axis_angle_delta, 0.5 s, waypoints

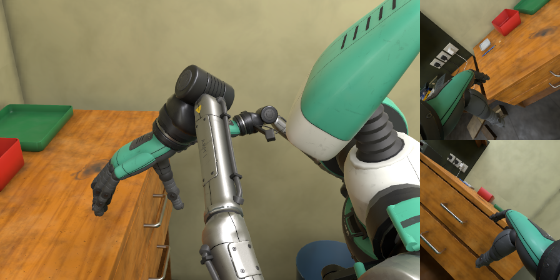R 499 -349 126, 58 22 -78, 74 26 62, 96, tips 15 -12 123, 24 106 124, 7 107 125, -10 40 66, -21 39 60. L 548 84 287, 0 0 -100, -100 0 0, 96, tips 15 12 123, 21 -106 124, 4 -106 125, -13 -107 122, -28 -104 102. Camera 405 631 684, 5 -89 -46, -100 -6 0

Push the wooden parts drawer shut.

done
